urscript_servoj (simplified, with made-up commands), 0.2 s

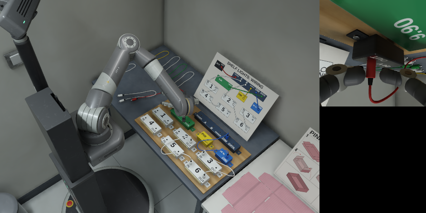R joints -35 71 -67 124 83 118 92, 608 -5 880, 54 54 -65, -71 70 -2, 18, tips 0 -22 158, 30 121 160, 0 20 161, -30 124 158. Torso joints 754. Base. Camera -218 -824 2187, 40 51 -76, 78 -62 0
servoj([-0.6134, 1.2387, -1.1644, 2.1690, 1.4483, 2.0546, 1.6059])
rq_move(224)
set_thumb([0.000, -0.022, 0.158])
set_index([0.030, 0.121, 0.160])
set_middle([0.000, 0.020, 0.161])
set_ring([-0.030, 0.124, 0.158])
set_torso([0.754])
set_base([0.000, 0.000, 0.0000])

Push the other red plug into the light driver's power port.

servoj([-0.6118, 1.2247, -1.1727, 2.1749, 1.4316, 2.0559, 1.6035])
rq_move(218)
set_thumb([0.000, -0.024, 0.158])
set_index([0.030, 0.124, 0.157])
set_middle([0.000, 0.022, 0.161])
set_ring([-0.030, 0.125, 0.157])
set_base([0.000, 0.000, 0.0003])
